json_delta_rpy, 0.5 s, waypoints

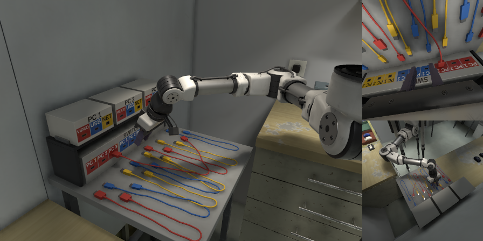R 795 34 94, 48 9 -87, -19 98 0, 32. Base. Camera 250 507 502, 56 -71 -43, -77 -63 3

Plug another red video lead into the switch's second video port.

{"arm": {"position": {"x": -8.0, "y": -80.6, "z": -2.9}, "rotation": {"roll": 0.4, "pitch": -0.3, "yaw": 0.0}}, "base": {"forward": 0.1, "left": 0.0, "turn_left": 0.0}}
